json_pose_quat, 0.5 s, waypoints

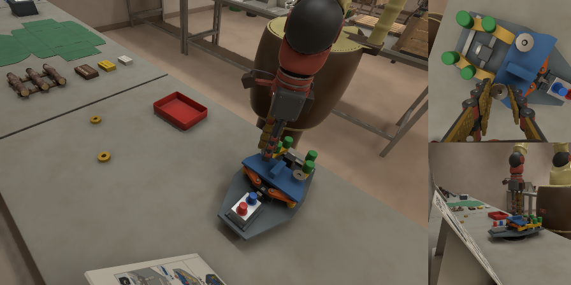R 531 122 124, 1 0 -100, 92 40 0, 28. Base. Camera 927 226 504, -60 -39 -70, -61 79 8
{"arm": {"position": [0.531, 0.122, 0.124], "rotation": [0.003, 0.548, 0.836, 0.001], "gripper": 0.028}, "base": [0.000, 0.000, 0.000]}

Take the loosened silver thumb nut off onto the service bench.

{"arm": {"position": [0.517, 0.101, 0.141], "rotation": [0.001, 0.623, 0.782, 0.000], "gripper": 0.017}}
